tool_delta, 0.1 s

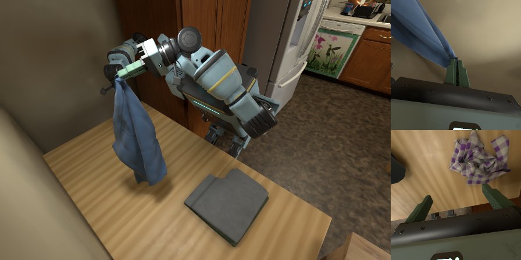R -373 629 846, 8 100 -1, -69 6 72, 110. L -210 264 511, -91 31 -27, -11 -82 -57, 3. Base. Camera 1644, -1 69 72, 100 2 0

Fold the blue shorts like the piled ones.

R504491497510493513500 L500500500500500500497
